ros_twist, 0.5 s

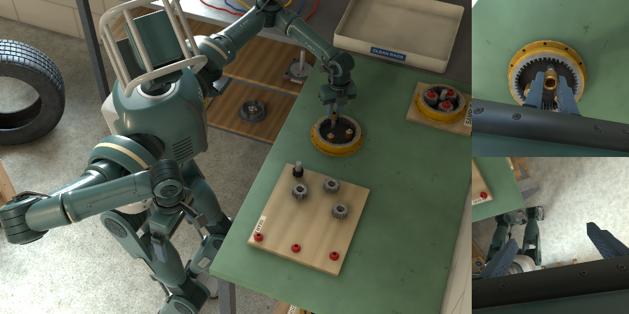R 260 -325 335, 0 0 -100, 0 -100 0, 110. L 391 442 75, 0 0 -100, 75 66 0, 21. Base. Camera 730 -944 1500, -29 58 -76, 90 43 -2

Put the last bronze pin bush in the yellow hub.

right_twist: {linear: {x: 0.000, y: 0.000, z: 0.000}, angular: {x: 0.00, y: 0.00, z: 0.00}}
right_gripper: {position: 0.110}
left_twist: {linear: {x: 0.003, y: 0.002, z: -0.020}, angular: {x: 0.00, y: 0.00, z: 0.00}}
left_gripper: {position: 0.010}
cmd_vel: {linear: {x: 0.000, y: 0.000}, angular: {z: 0.000}}
